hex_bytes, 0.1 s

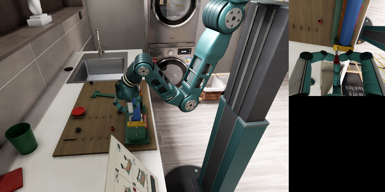R -74 482 587, 1 100 0, 96 -1 -28, 11, tips 0 -15 136, 12 7 136, -11 7 136. Base. Camera 672, -1 56 83, 100 2 0

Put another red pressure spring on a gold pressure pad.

8007FE81C8188047FFFFF800800800800800800800800800800800800
